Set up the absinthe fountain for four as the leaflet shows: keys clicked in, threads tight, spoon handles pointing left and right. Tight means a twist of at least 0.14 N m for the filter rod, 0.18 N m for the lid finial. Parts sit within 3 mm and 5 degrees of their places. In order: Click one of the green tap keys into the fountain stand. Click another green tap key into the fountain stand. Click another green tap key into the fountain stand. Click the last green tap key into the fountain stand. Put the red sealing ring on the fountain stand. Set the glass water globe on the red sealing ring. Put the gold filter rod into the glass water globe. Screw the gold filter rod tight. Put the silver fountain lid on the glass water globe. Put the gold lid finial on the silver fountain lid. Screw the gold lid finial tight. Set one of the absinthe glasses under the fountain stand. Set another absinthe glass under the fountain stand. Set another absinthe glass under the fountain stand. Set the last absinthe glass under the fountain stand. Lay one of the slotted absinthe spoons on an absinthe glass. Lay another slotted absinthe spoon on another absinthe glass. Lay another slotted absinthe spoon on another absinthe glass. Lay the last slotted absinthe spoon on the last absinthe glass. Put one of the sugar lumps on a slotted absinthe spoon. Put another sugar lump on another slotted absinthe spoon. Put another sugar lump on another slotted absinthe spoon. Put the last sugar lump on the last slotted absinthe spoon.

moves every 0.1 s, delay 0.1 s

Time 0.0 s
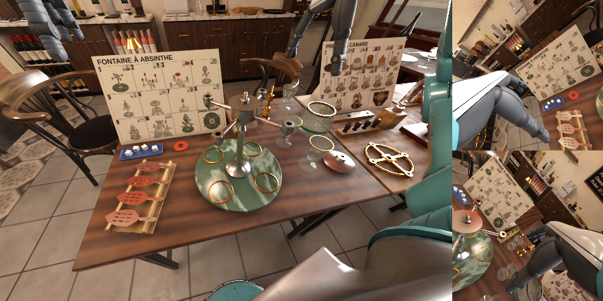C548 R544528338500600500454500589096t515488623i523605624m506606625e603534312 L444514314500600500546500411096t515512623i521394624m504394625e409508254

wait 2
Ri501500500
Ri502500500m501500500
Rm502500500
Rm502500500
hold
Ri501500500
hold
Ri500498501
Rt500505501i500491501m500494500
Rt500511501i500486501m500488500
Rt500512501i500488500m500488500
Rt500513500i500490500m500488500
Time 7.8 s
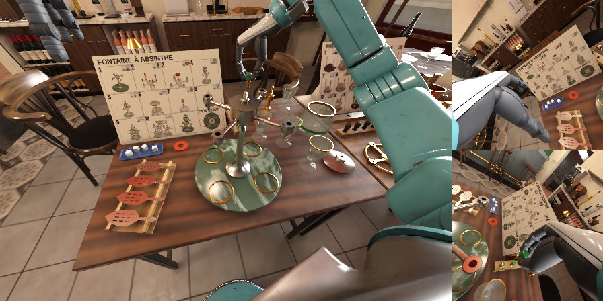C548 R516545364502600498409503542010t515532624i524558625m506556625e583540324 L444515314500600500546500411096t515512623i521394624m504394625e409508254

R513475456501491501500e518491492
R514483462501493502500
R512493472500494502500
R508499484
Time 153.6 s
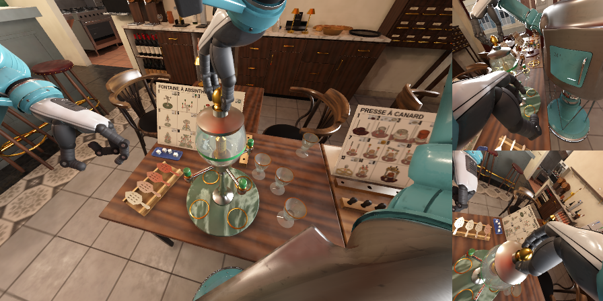C548 R497538316501600500445501584030t515524625i523568625m506569625e582497312 L438563294510588453402499478034t515487611i516419611m506457574e396557255

R500500500499448500500
R500501500499448500500
R500501501499448501500e497521512
R500500501500448501500
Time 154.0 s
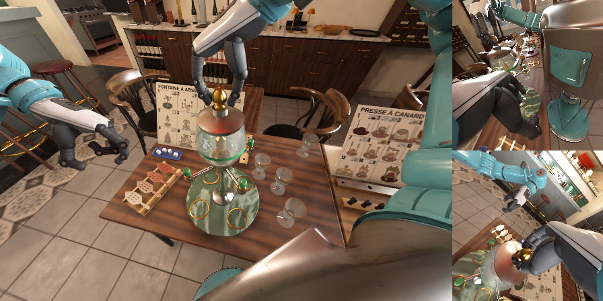C548 R497538316501600500402501522029t515525624i523568625m506569625e589511317 L438563294510588453402499478034t515487611i516419611m506457574e396557255

R500500500500448500500
R499501500500448499500
R499501500500448500500e464506516
R500500500500448500500t500503500i500498500m500497500
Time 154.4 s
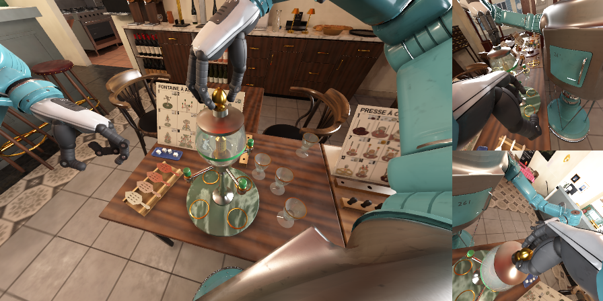C548 R497538316500600500410500457029t515525624i523568625m506569625e581517324 L438563294510588453402499479034t515487611i516419611m506457574e396557255

R500500500500448499500t500506500i500496500m500495500
R499501500500451499500m500495500e455500508
R499501500500469499500t500500499i500496500m500495500
R500500499501488499500t500499500i500498500m500500499
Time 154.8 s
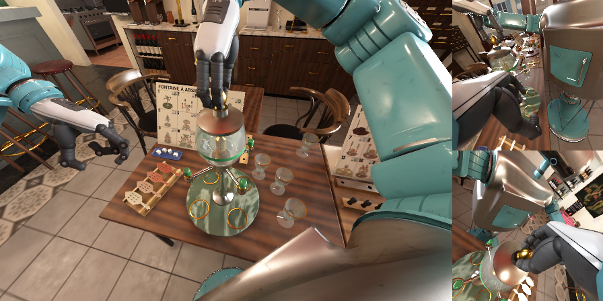C548 R497538316500600499464499407023t515528625i523566625m506566625e563518329 L438563294510588453402499479034t515487611i516419611m506457574e396557255

Rt500511497i500496499m500496498
R501500500500504500500t501523494i499493498m500493497
R500500500500522500500t503529489i498489496m499488495
R500499499501541499500t503527490
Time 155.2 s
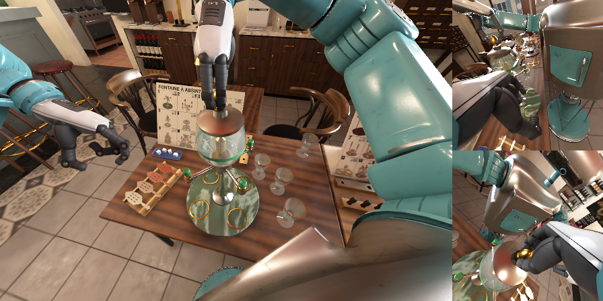C548 R497539317500600500481500402019t515530624i524563625m506563625e561518329 L438564294510588453402499478034t515487611i516419611m506457574e397557255

R500498498501550500500i498488496m499488495e545496489
R500498499500552500500
R500498499500553501500
R500498499500553501500e536489481
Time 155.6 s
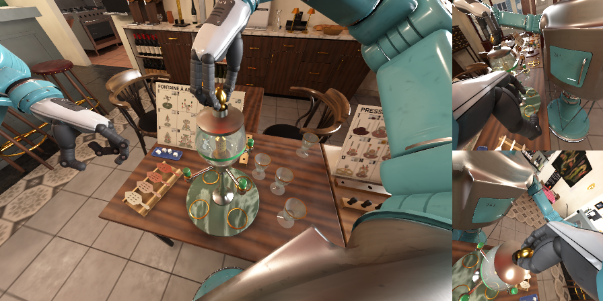C548 R497538316501600500431501428016t515532624i523563625m505562624e577517325 L438563294510588453402499478034t515487611i516419611m506457574e396557255

R499498499500552501500
R499498500500552500500
R499498500500552500500
R499498500500552500500e499473486
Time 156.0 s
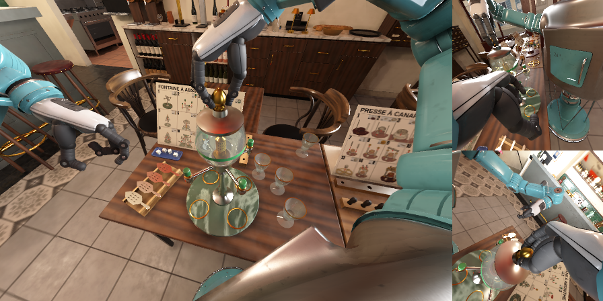C548 R497539316501600500400501506016t515532624i523563625m505562624e589512318 L438563294510588453402499478034t515487611i516419611m506457574e396557255

R499498500500552501500
R499498500501553501500
R499498501500553500500
R499498501500553500500e460467493
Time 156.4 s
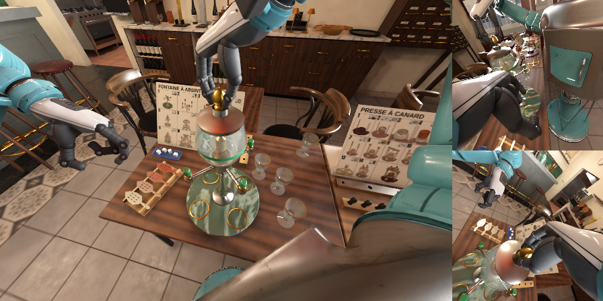C548 R497538316500600500433501574016t515532624i523563625m505562624e585500313 L438563294510588453402499478034t515487611i516419611m506457574e396557255

R500498501500553500500
R500498501501553500500
R500498501500553499500e453473483
R500498501500553499500e455476479
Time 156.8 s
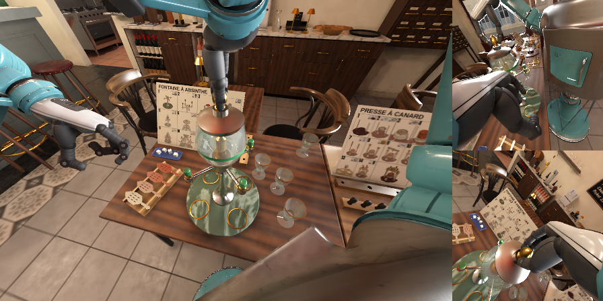C548 R497539316500600500503500600016t515532624i523562625m505562624e567487309 L438563294510588453402499479034t515487611i516419611m506457574e397557255

R501498501500553499500
R501498501500553499500
R502498501500553500500
R502498500500553500500e471499493
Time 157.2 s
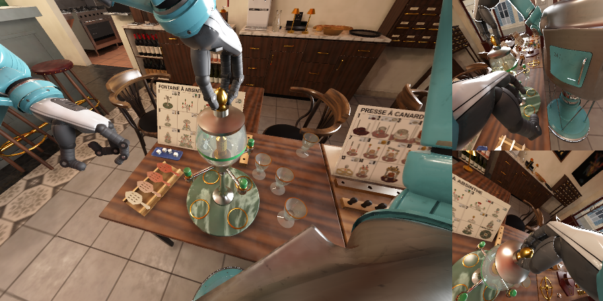C548 R497539316500600500572500570015t512532624i524562625m505562625e550480302 L438563294510588453402499479034t515487611i516419611m506457574e397557255

R502498500499551499500
R502498499499548499500t509525490e479497490
R502498499499533499500e485494487
R502497498499514500500t512525491m500488495
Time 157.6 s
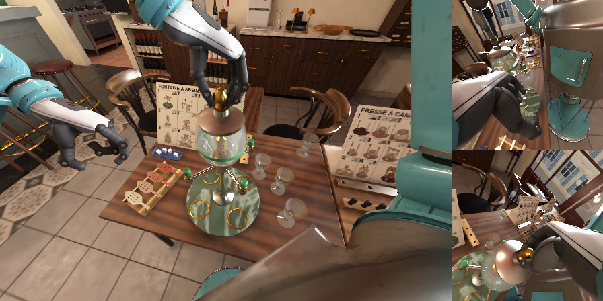C548 R497539316500600500600500504014t509532623i524561624m505562625e539480299 L438563294510588453402499479034t515487611i516419611m506457574e397557255

R502497498499504500500
hold
Rt514526490
hold
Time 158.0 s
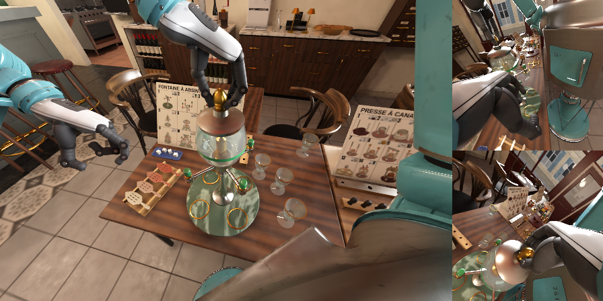C548 R497539317501600501600500491014t509532623i524561624m506562625e537479297 L438563294510588453402499479034t515487611i516419611m506457574e397557255

hold
R501500499500500500500
Rt514526490
hold
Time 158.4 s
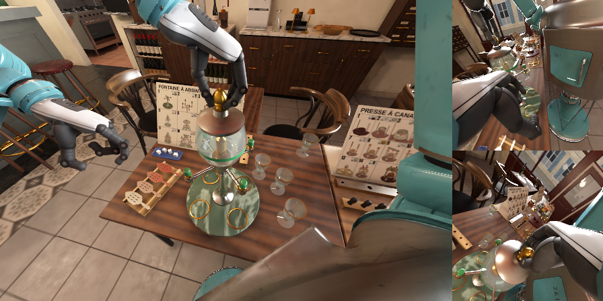C548 R497539317501600502600499492014t510532623i524561624m506562625e537479297 L438563294510588453402499479034t515487611i516419611m506457574e397557255

hold
R501498499498502500500t511519494i498493498m500492497
R502497499498503501500t503505499i499498499m500497499
Rt500499500i500501500m500501500
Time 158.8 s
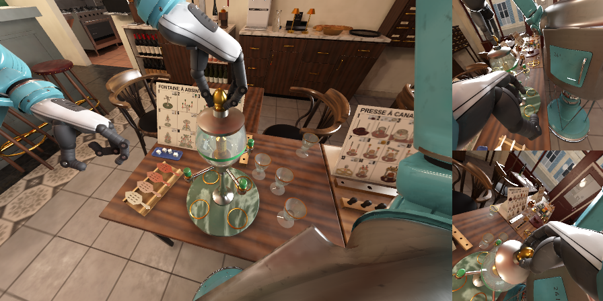C548 R497539317501600502600499491015t510532624i524561625m506562625e537479297 L438563294510588453402499478034t515487611i516419611m506457574e397557255

R502498499498501500500t500499500i500501500m500501500
Rt501500500i500502500m500502500
R500499499499497500500t501500500i500502500m500503500e500498497
R500499499499481500500t502495500i500507500m500507500e505496495
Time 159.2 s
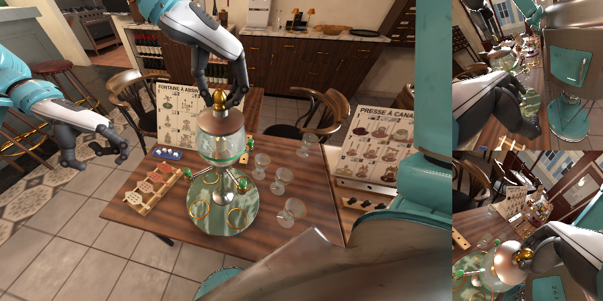C548 R497539317501600500600499490021t509528624i524563625m506564625e537479297 L438563294510588453402499478034t515487611i516419611m506457574e397557255

R500499499499463500500t504494500i500507501
R500500500500454501500t505495500m500503500
R500500500500452501500t503499500i500501500m500501500
R500500500500452500500
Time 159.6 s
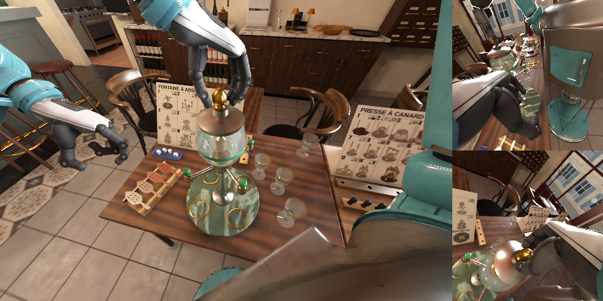C548 R497538316500600500590500543033t514522624i524570626m506570625e542477296 L438563294510588453402499478034t515487611i516419611m506457574e397557255

R500500500500452500500e533500505
R500500500500452500500
R500500499499452500500t501500500i500501500e540516520
R500500500499452500500
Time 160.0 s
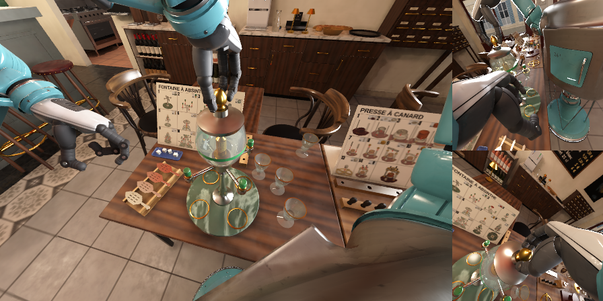C548 R497538316500600500540500592032t515523624i524570625m506570625e556478299 L438563294510588453402499478034t515487611i516419611m506457574e396557255

R500500501500452500500e542531527
R501500500500452500500
R501501500499453500500
R500500500499453500500
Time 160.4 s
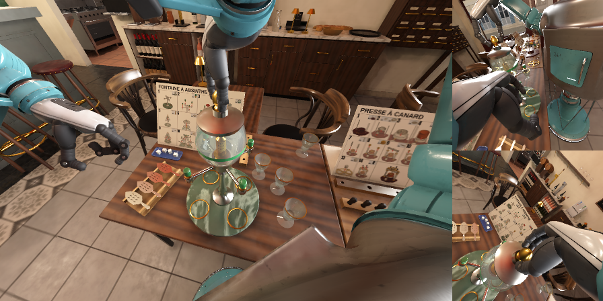C548 R497538316501600500470500595032t515523624i524571625m506570625e573490310 L438563294510588453402499478034t515487611i516419611m506457574e396557255

R500498500500455500500
R501488500500472500500
R502479503499489501500t500497500i500503500m500503500
R508486513497495503500t500491500i500509500m500509500
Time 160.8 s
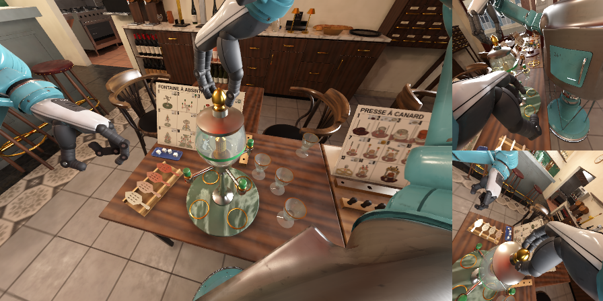C548 R497535316500600500427500568033t515523624i524571625m506571625e585502314 L438563294510588453402499478034t515487611i516419611m506457574e396557255

R517501525494495506500t500486500i500514500m500514500
R524520534492494507500t500483500i500516500m500517500
R525534536491493507500t500482500i500517500m500517500
R523541534489492507500t500486500i500513500m500513500
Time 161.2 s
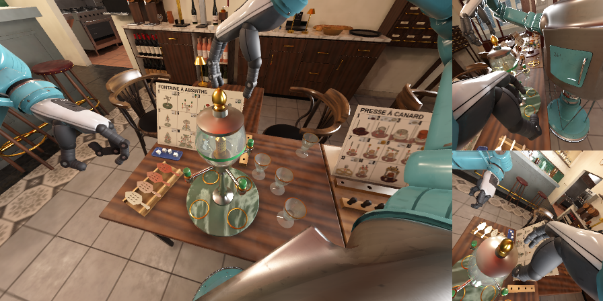C548 R504538327492599491421500562065t515507625i524587625m506587626e594512315 L438563294510588453402499478034t515487611i516419611m506457574e396557255

R522544532487492506500
R521546529485492505500e514526495
R519548526484493505500e508520498
R519550521484493505500
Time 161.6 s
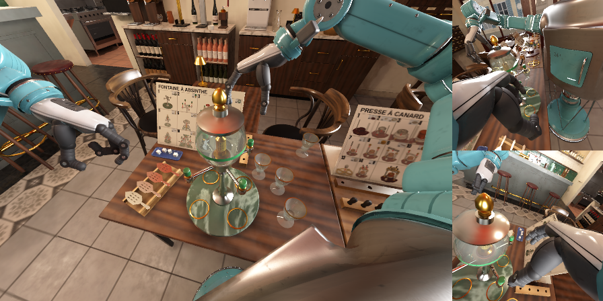C548 R513557340486594469415504552086t515496624i524597625m506597626e604527313 L438563294510588453402499478034t515487611i516419611m506457574e396557255

R521552515485494506500
R524553509488496506500
R526552504491499506500
R527551500493501506500
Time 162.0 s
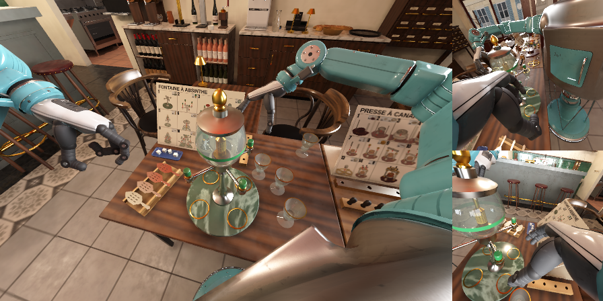C548 R521576345482585451411507544086t515496624i524597625m506597625e606536312 L438564294510588453402499478034t515487611i516419611m506457574e396557255

R528551499495501506500
R526551498496502506500
R523550497497502505500
R515541497498502503500
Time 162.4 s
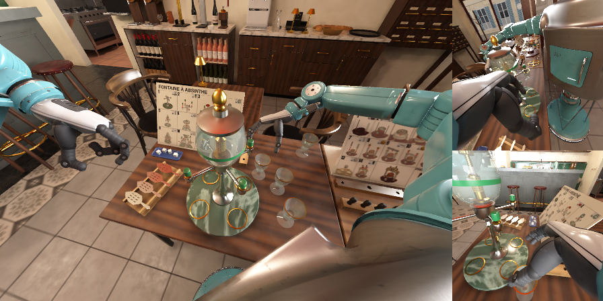C548 R533601344472578443411502546086t515496624i524597625m506597625e610543308 L438563294510588453402499478034t515487611i516419611m506457574e396557255

R508530498499501502500
R503516499e496501505
Re498498503
hold
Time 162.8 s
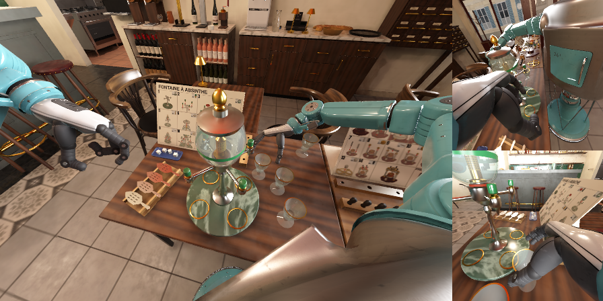C548 R536611343470576442412500547086t515496624i524597625m506597625e610546308 L438563294510588453402499478034t515487611i516419611m506457574e396557255

hold
hold
hold
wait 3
R498508503
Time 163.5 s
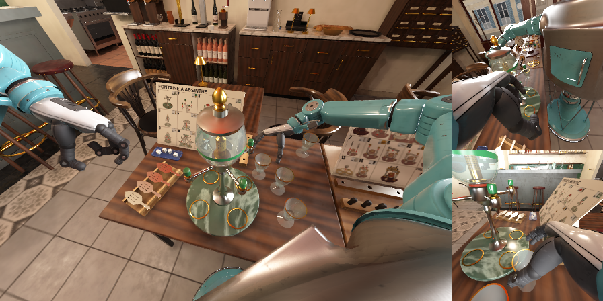C548 R536611343470576443412500547086t515496624i524597625m506597625e610545308 L438563294510588453402499479034t515487611i516419611m506457574e396557255

R497518505t500503500i500497500m500498500
R498523504t500505500i500495500m500495500
R499521501i500495500
R500513500t500504500i500495500m500495500
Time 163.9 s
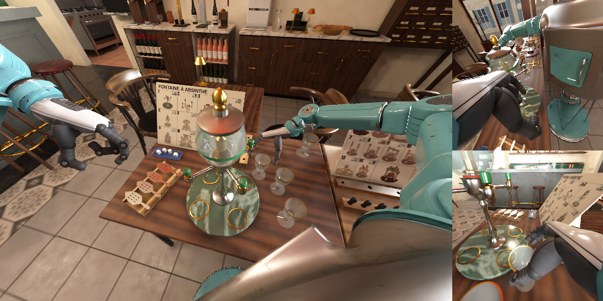C548 R536617344470576442412500547081t515499625i524594625m506595625e607548311 L438563294510588453402499479034t515487611i516419611m506457574e397557255

R500505500501500500500t500504500i500495500m500495500
Rt500504500i500495500m500495500
Rt500504500i500495500m500495500
R501500500t500504500i500495500m500495500
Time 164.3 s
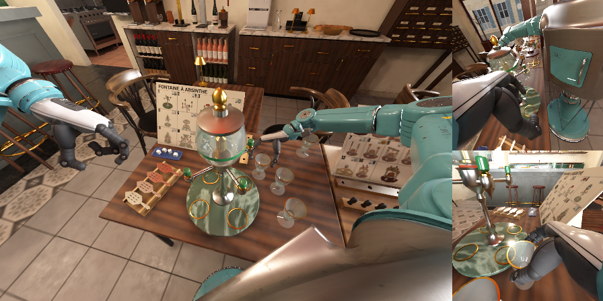C548 R535620345470576443412500547070t515504625i524588625m506589625e606549312 L438563294510588453402499479034t515487611i516419611m506457574e396557255

Rt500504500i500495500m500495500
Rt500504500i500495500m500495500
Rt500504500i500495500m500495500
Rt500499500i500495500m500495500
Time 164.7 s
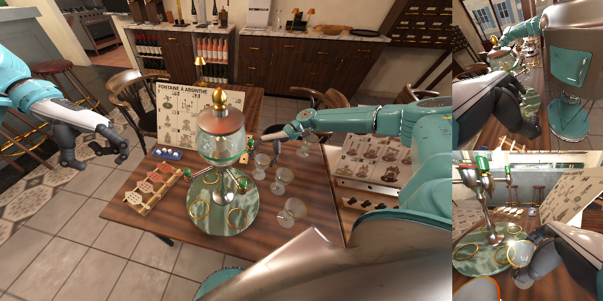C548 R536620345470576443412500547060t515508624i524582625m506583626e606549312 L438563294510588453402499478034t515487611i516419611m506457574e396557255

Ri499500500m500495500
Ri500501500m500495500
Rt500502500i500499500m500499500
Rt500507500i500496500m500498499
Rt500511500i500494500m500497499
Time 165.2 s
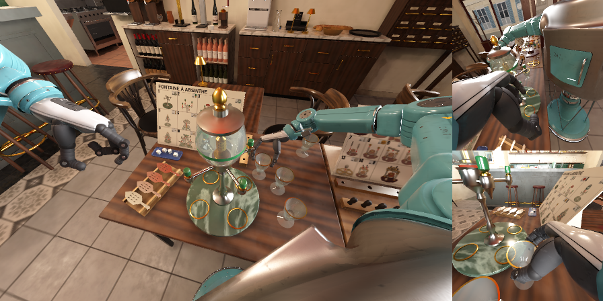C548 R536620345470576443412500547058t515506624i524580625m506577626e606549312 L438563294510588453402499478034t515487611i516419611m506457574e396557255

Rt500512500m500495499
hold
R500498500t501512499i499494499m500494499
R500491500
R497482500
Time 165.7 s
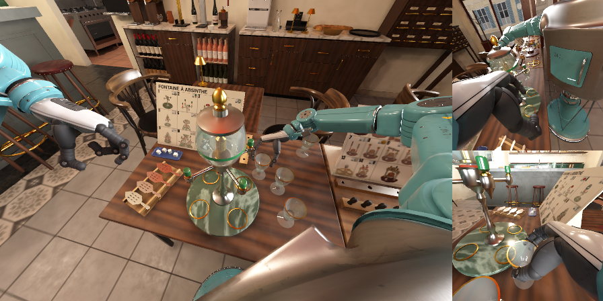C548 R536620345470576443412500547054t515509625i524578626m506578626e606549312 L438563294510588453402499478034t515487611i516419611m506457574e396557255

R485478500
R471479500499499500500
R459486501
R453494501e477499519
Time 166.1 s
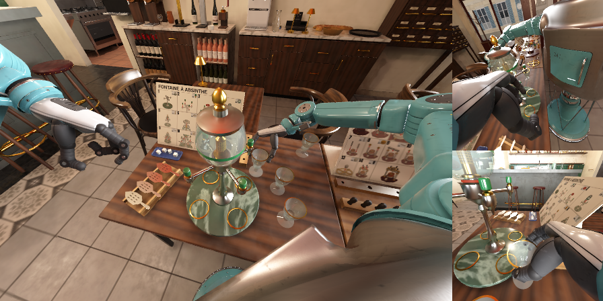C548 R529612345470576443411500547054t515508624i524578625m506577626e606547312 L438563294510588453402499479034t515487611i516419611m506457574e396557255

R450499499e475502519
R450500498e474506518
R450500497e473506517
R450498497e471502516
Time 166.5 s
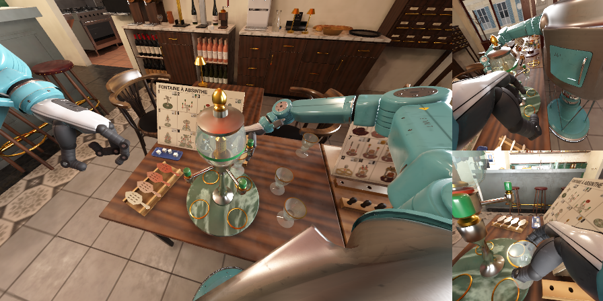C548 R511611344470576442411501546054t515508624i524578625m506577626e595548320 L438563294510588453402499479034t515487611i516419611m506457574e396557255

R451501495501501500500e469501515
R456505493e470503513
R468509491e479504508
R482509490e488504504
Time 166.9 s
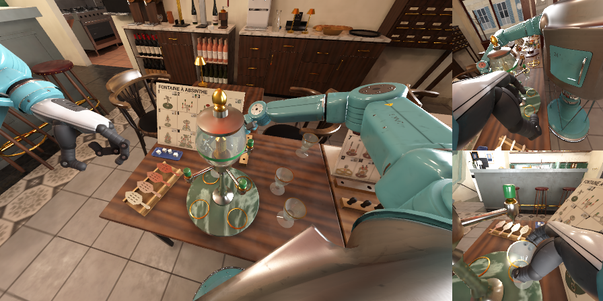C548 R488612342470576442411501546054t515508624i524578625m506577626e582550327 L438563294510588453402499479034t515487611i516419611m506457574e397557255

R492505492e496502501
Re500500500
hold
hold
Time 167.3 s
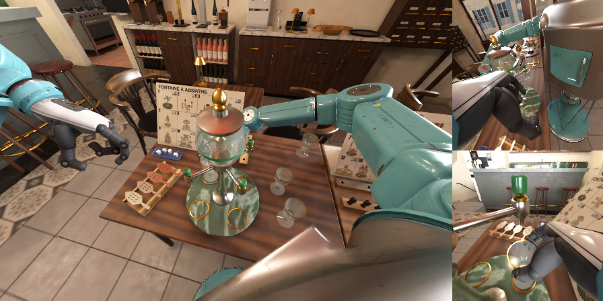C548 R483615339470576443412501547054t515508624i524578625m506577626e579551328 L438563294510588453402499479034t515487611i516419611m506457574e396557255

R500503500502500500500
R499506499503500500500
R499507499
R500506500
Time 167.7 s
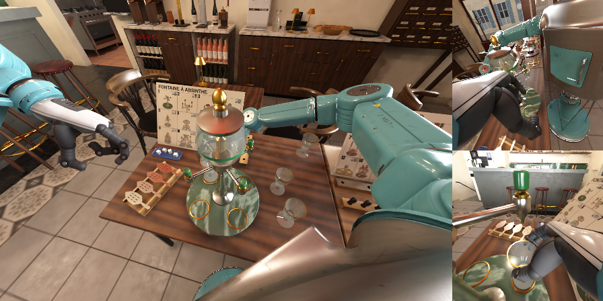C548 R483616339470578444412499547054t515508624i524578625m506577626e579551328 L438563294510588453402499479034t515487611i516419611m506457574e396557255

R500504501
hold
hold
Rt501509500i500496500m500496499
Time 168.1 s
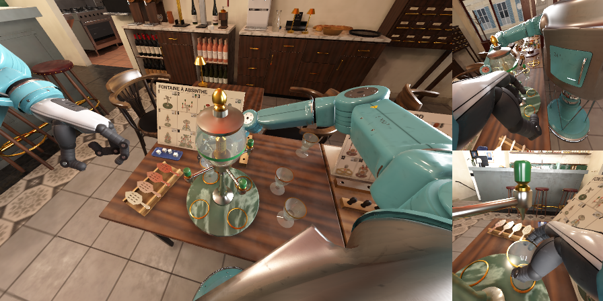C548 R483617339470578445412499547054t516508624i524578625m506577626e578552328 L438563294510588453402499478034t515487611i516419611m506457574e396557255

R501501500500501499500t500503500i500499500m500499500
Rt500499500i500501500m500501500
Rt500499500i500501500m500501500
R500501500t500498500i500502500m500502500
Rt500497500i500502500m500502500
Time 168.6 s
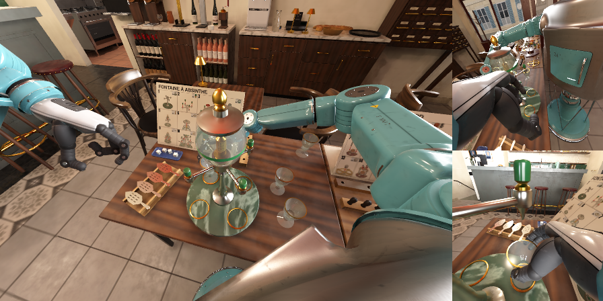C548 R483617339470578445412500548057t516507624i524580626m506578626e578551328 L438563294510588453402499478034t515487611i516419611m506457574e396557255

Rt500495500i500507500m500507500
R500498501t499492500i500512500m500513500
R503491506t499495500
R508482513t499501500i499503500m500504500
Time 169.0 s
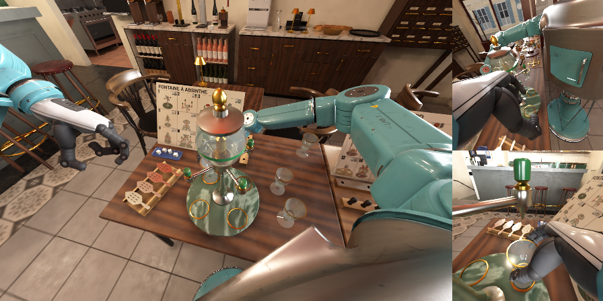C548 R483617339470578445412500548069t516502624i524587626m506586626e578551328 L438563294510588453402499478034t515487611i516419611m506457574e396557255

R512474518500502500500t500498500i499504500m500505500
R517472520501505500500t500496500i500506500m500506500e515482496
R522478517501511499500
R526486513501516497500
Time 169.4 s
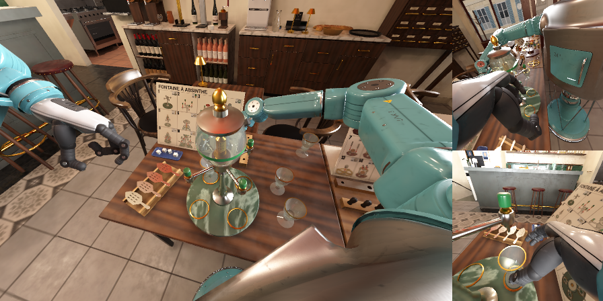C548 R488608346468578447414499551081t515498624i524595626m506594626e583546327 L438563294510588453402499478034t515487611i516419611m506457574e396557255

R529493510501519496500
R529497509502519495500
R528501508501519495500
R528503509500519496500e520488486
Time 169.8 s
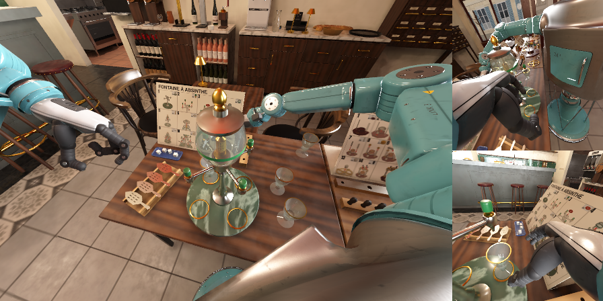C548 R499604351460581458430502571086t515496624i524597626m506597626e594538322 L438563294510588453402499478034t515487611i516419611m506457574e396557255

R529504510500519497500e522496484
R530504511500519497500e521502484
R530504512500520498500e520510483
R531506514500520499500e520515482
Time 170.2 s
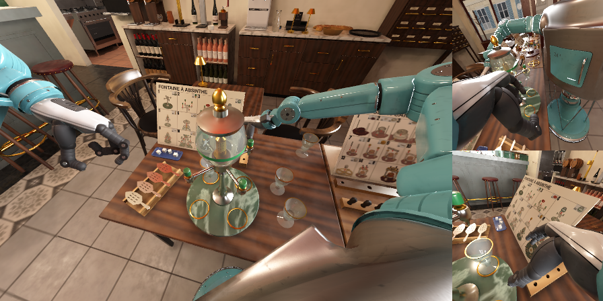C548 R510605355454583469449505586086t515496624i524597626m506597626e603535315 L438563294510588453402499478034t515487611i516419611m506457574e396557255

R534506516501520499500e519515481
R536505517501520499500
R538504516501519500500
R540503515501519501500
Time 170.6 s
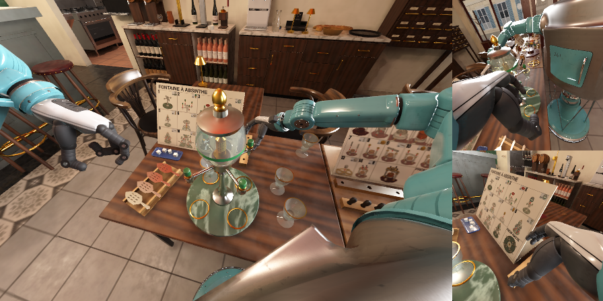C548 R525608363448584486480505598086t515496624i524597626m506597626e611541307 L438563294510588453402499478034t515487611i516419611m506457574e396557255

R544501514501520502500
R547500512501520502500
R549498510502519502500
R551497508502519502500
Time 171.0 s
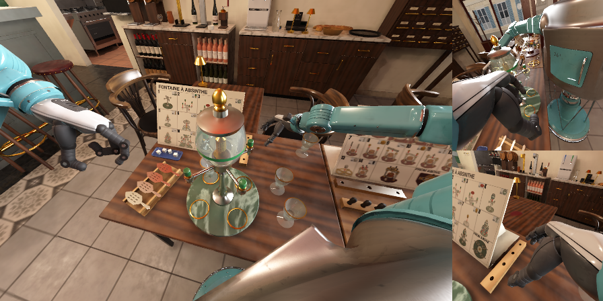C548 R544608370444583502509503600086t515496624i524597626m506597626e618543297 L438563294510588453402499478034t515487611i516419611m506457574e396557255

R553496507502519502500e514507468
R555496505502519503500
R555497503502519503500
R556498502502519502500
